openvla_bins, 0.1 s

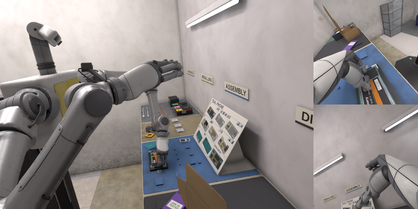R 4 -85 553, 39 -7 92, 82 -43 -38, 104, tips 9 -10 133, 25 112 135, 7 113 135, -11 113 131. L 11 332 1034, -7 96 26, -10 -26 96, 2, tips 18 -37 121, 19 -64 122, 7 -47 79, -11 -43 71. Base. Camera 628, -13 -95 -28

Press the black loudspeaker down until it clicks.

128 128 128 128 128 128 255 128 128 128 128 128 128 128 128 128 128 128 128 128 130 129 128 128 128 7 128 128 128 128 128 128 128 128 128 128 128 128 128 128 128
